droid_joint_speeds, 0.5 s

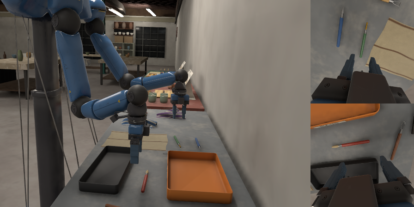R joints 34 9 105 0 -114 -34, 411 -439 936, 0 0 -100, 0 -100 0, 94. L joints -16 29 78 0 -107 -65, 584 74 950, 0 0 -100, -99 -16 0, 41. Torso joints 751. Base. Camera 517 -1359 1342, -4 97 -22, 100 5 4

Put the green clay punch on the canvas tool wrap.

[0.00, 0.00, -0.01, 0.00, 0.01, 0.00, 0.00, 0.00, 0.00, -0.02, 0.00, 0.02, 0.00, 0.56, -0.091, 0.000, 0.000, 0.000]
